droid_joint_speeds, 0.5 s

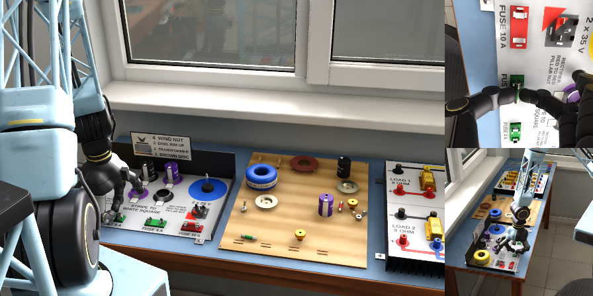R joints -35 37 0 131 -15 8 35, 469 280 15, 9 2 -100, 96 26 9, 3, tips 0 -16 158, 30 96 176, 0 10 160, -30 101 172. Torso joints 505. Base. Camera -294 -512 841, 73 44 -52, 49 -87 -4

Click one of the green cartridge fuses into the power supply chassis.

[0.04, -0.07, 0.04, 0.01, -0.02, 0.07, 0.02, 0.85, 0.000, -0.015, 0.000, 0.000, 0.049, -0.031, 0.000, 0.021, 0.000, 0.000, 0.042, -0.027, 0.001, 0.000, 0.000, 0.000]
